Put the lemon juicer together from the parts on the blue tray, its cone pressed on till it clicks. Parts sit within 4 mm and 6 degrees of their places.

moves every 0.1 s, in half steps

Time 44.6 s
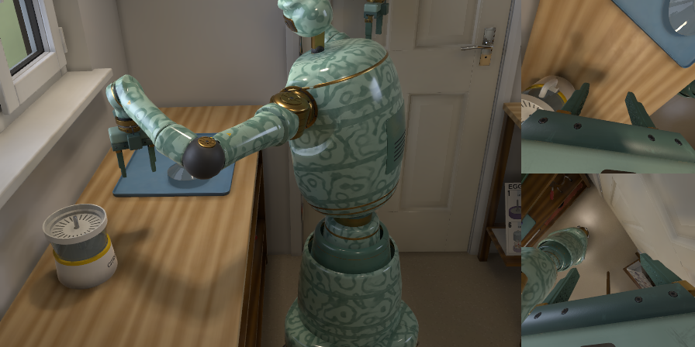C529 R598639737501600500547499588110e528601733 L413671561500600499594501533065e462636512

L534524601
L532524600
L534522603
L536522603
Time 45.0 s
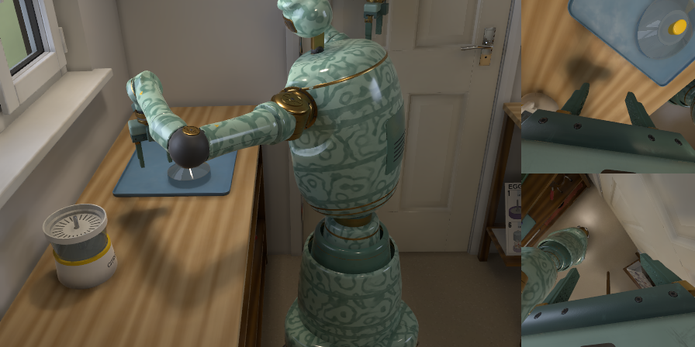C529 R598639737501600500547499588110e528601733 L420676583500600499594500533065e453633521

L534522603
L534524603
L534522601e457486573
L534522601e460488578
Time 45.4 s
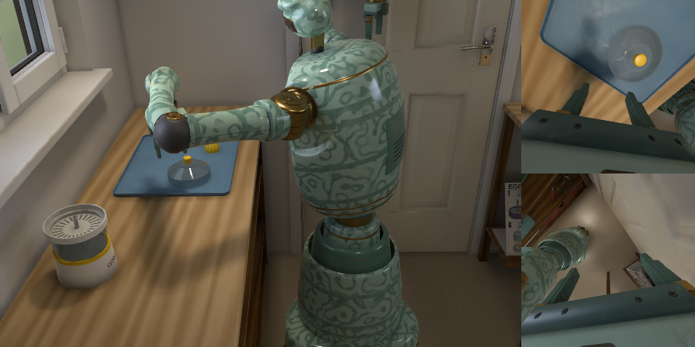C529 R598639737501600500547499588110e528601733 L427681605500600499594501533065e442630536

L534522603e463488589
L534524603e468494595
L534522603
L536522603
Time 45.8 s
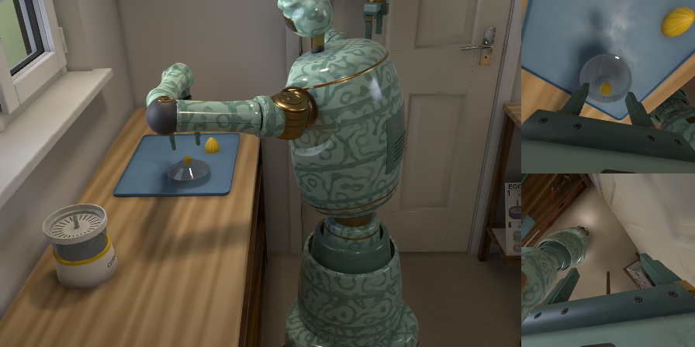C529 R598639737501600500547499588110e528601733 L434686628500600499594501533065e435628557

L534522603
L534522603
L534522603
L532522600
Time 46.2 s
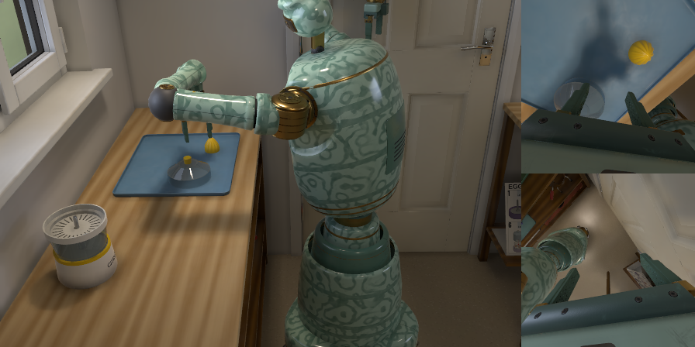C529 R598639737501600500547499588110e528601733 L441690650500600499594501534065e434629579

L532522596
L526518580
L519512559
L513508537
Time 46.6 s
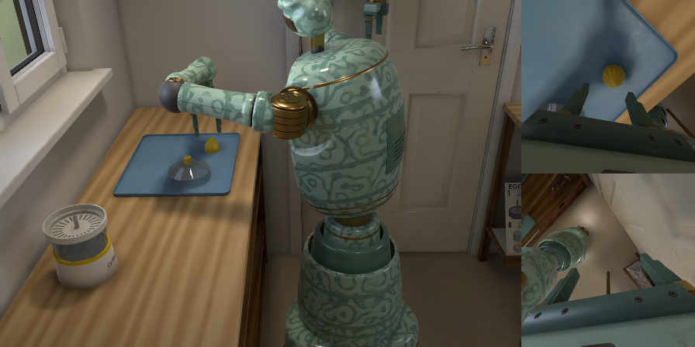C529 R598639737501600500547499588110e528601733 L447694667500600499594501533065e437631597

L507504521
L504502509
hold
L500498500502500501500
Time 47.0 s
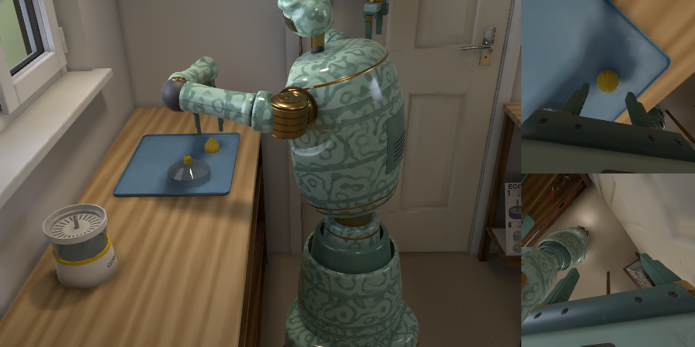C529 R598639737501600500547499588110e528601733 L448695670500600499594501533065e438632599

hold
hold
hold
L501516498
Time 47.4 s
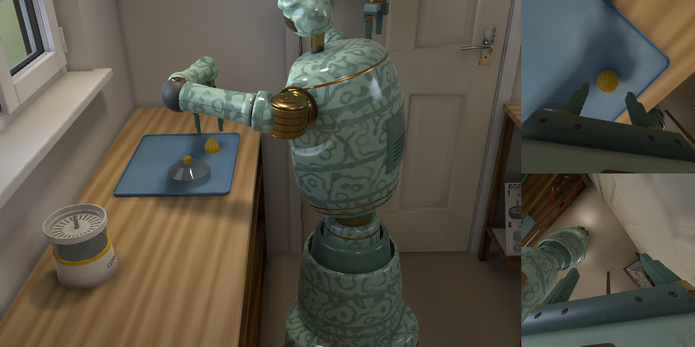C529 R598639737501600500547500588110e528601733 L448695670499600500594501533065e438632599

L501534496
L501544496501500498500
L501546498
L501542498
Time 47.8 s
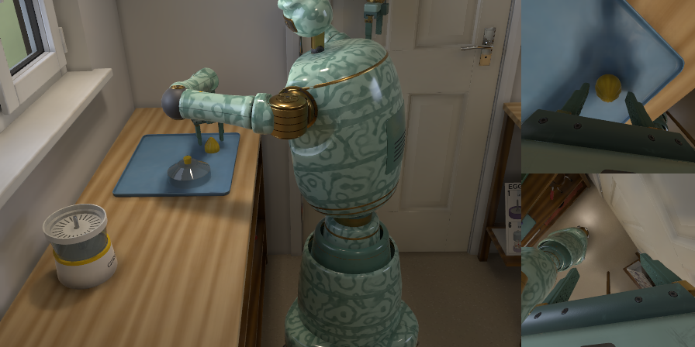C529 R598639737501600500547500588110e528601733 L448705669500600500594500533065e437638599

L502534501
L502522501
L501512498
L501506498
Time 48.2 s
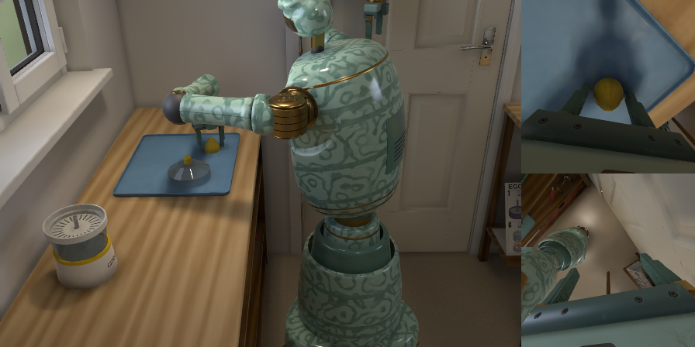C529 R598639737501600500547500588110e528601733 L448710669500600500594500533065e437641599

hold
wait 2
L500498500500500500475
hold
hold
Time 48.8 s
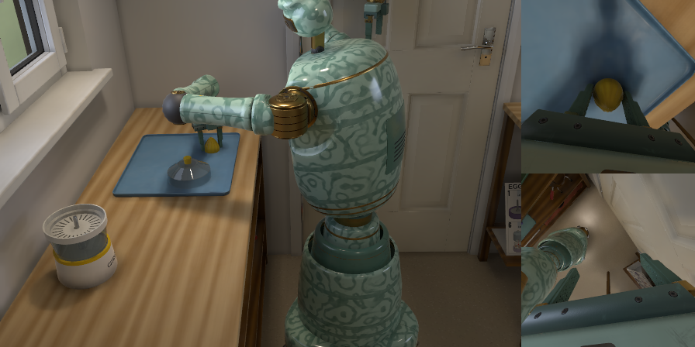C529 R598639737501600500547500588110e528601733 L448710669500600500594500533050e437642599

hold
hold
hold
L501474498
L500448494500496500500
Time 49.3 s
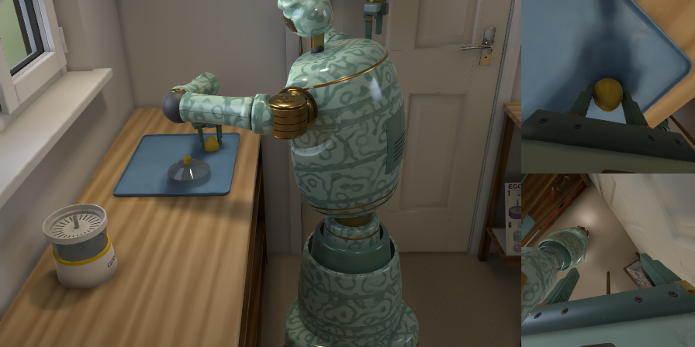C529 R598639737501600500547500588110e528601733 L447706669500600500594500534050e437640599

L493434479500490500500
L485432463500486500500
L475446439500484500500
L465462418498482499500
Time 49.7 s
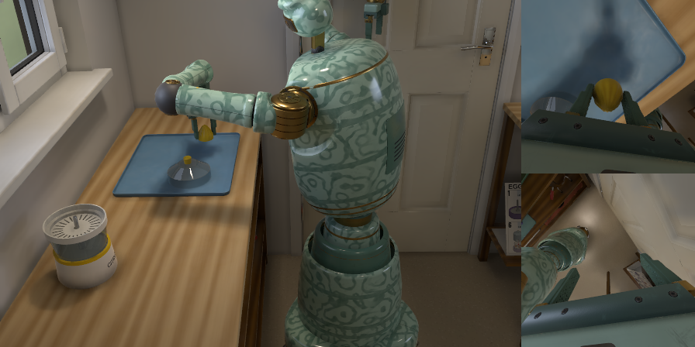C529 R598639737500600500547500588110e528601733 L443693659500600501590500544050e435631590

L460474404498482499500
L459480399498484499500
L459482399498484499500
L459480399498484499500
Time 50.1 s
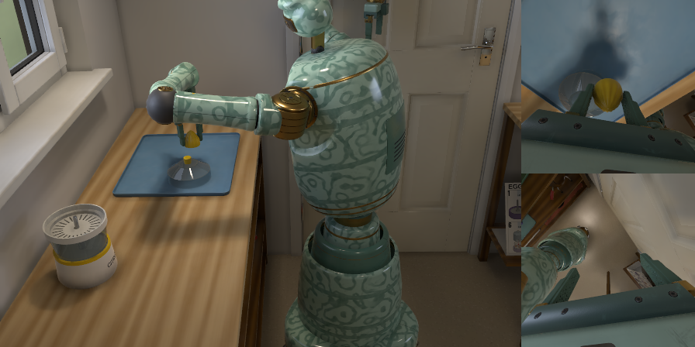C529 R598639737500600500547500588110e528601733 L435689637500600501584500555050e434627568

L457480399498484499500
L457482399498482499500
L457482399498482499500
L457480399498484499500
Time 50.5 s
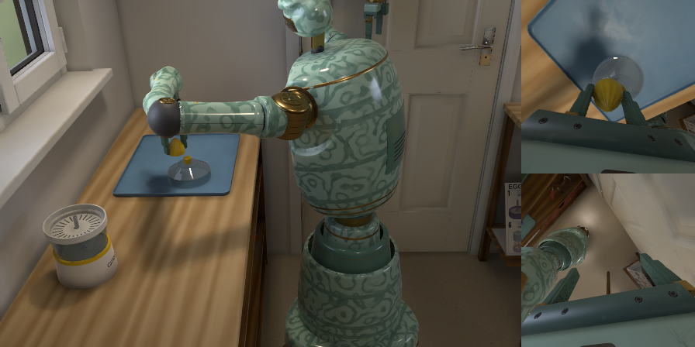C529 R598639737500600500547500588110e528601733 L425684616500600501576499565050e438627547

L458480397498484501500
L459482399498482501500
L459480399500482500500
L457480399500484500500
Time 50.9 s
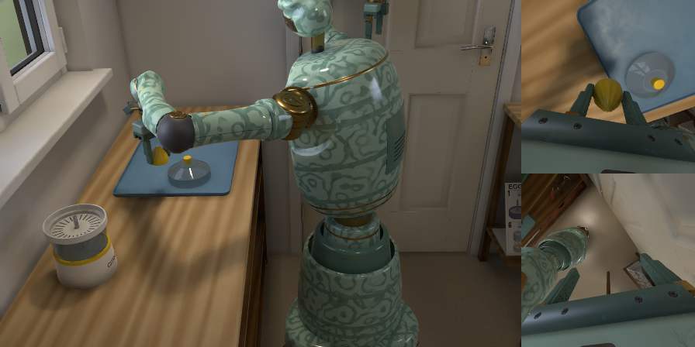C529 R598639737500600500547500588110e528601733 L417680594500600501567499574050e446629530

L457480399498484499500
L457482399498484501500
L457482399498484501500
L457480399498482499500
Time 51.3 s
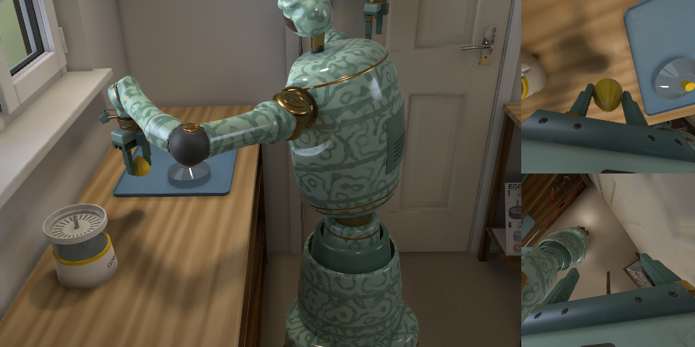C529 R598639737500600500547500588110e528601733 L408676572500600501557499582050e454632519

L457480399498482499500
L457480399498484501500
L457480399498484501500
L457480399498482501500
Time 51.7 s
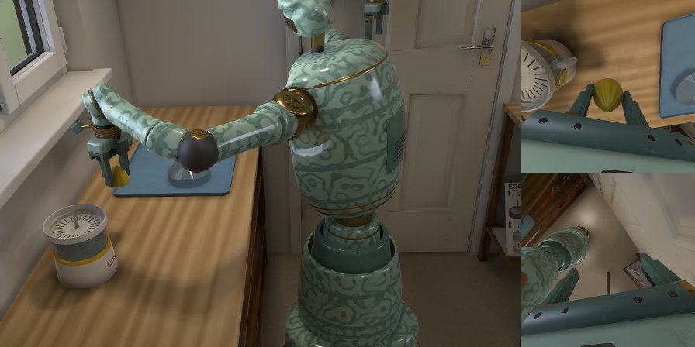C529 R598639737500600500547500588110e528601733 L399671550500600501546499589050e459633515

L459482401498482501500
L460482404500484500500
L468484421500488500500
L475488441498490501500
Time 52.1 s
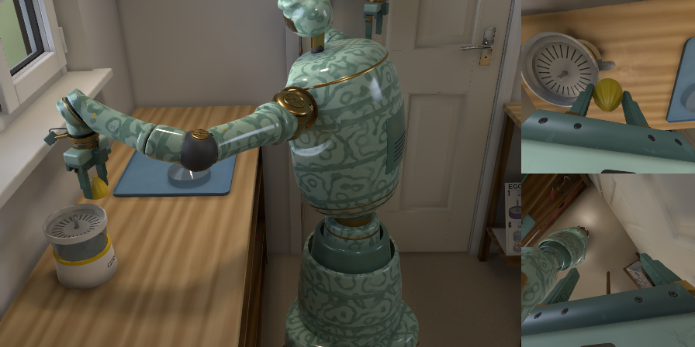C529 R598639737500600500547499588110e528601733 L391668532500600501536499593050e459633515

L483492462
L491496479498496501500
L496498491
hold
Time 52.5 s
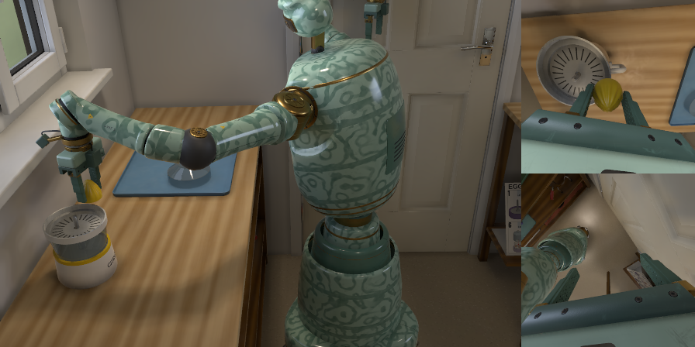C529 R598639737501600500547499588110e528601733 L389667528499600500534500594050e458632516

hold
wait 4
L495500482
L485500463
L480500447
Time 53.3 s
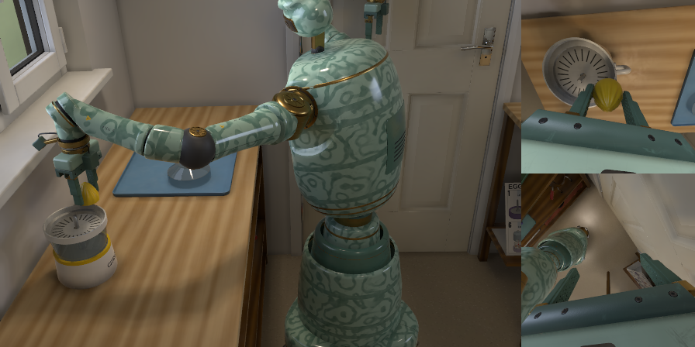C529 R598639737501600500547500588110e528601733 L388668524500600500534500594050e457632517

L475500441500500500500
L478502450498500499500
L485506465498500499500
L493506479
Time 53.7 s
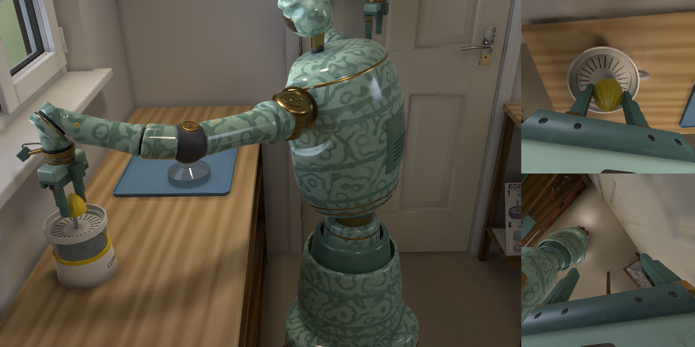C529 R598639737501600500547500588110e528601733 L384668513501600500534499594050e453631521

L498508491
L499510496
L500512500
L502514501
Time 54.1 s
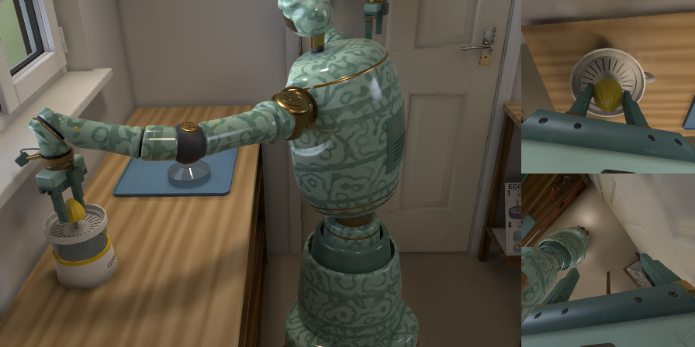C529 R598639737501600500547499588110e528601733 L383671512501600500534500594050e453632521

L502516501
L500518500
L501518498
L500518500
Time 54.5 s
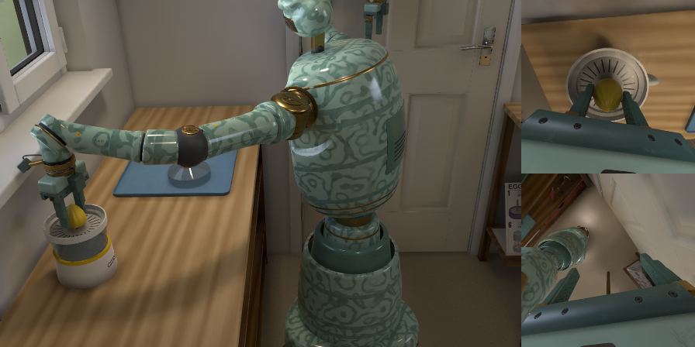C529 R598639737501600500547500588110e528601733 L383675512501600500534500594050e453633520

L500518500
L500512500
hold
hold
L500506500
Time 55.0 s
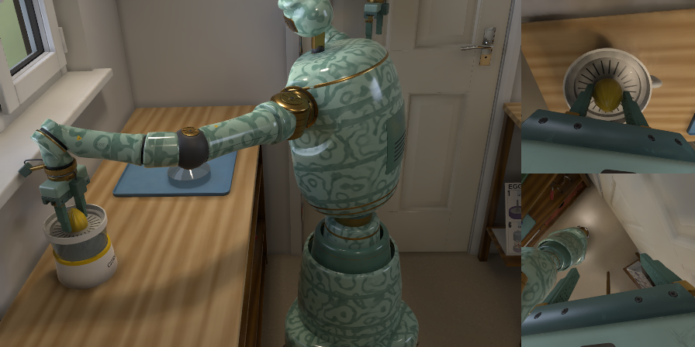C529 R598639737500600500547500588110e528601733 L383677512501600500534500594050e454634520

L500512500
L500516500
L500522500
L500528500
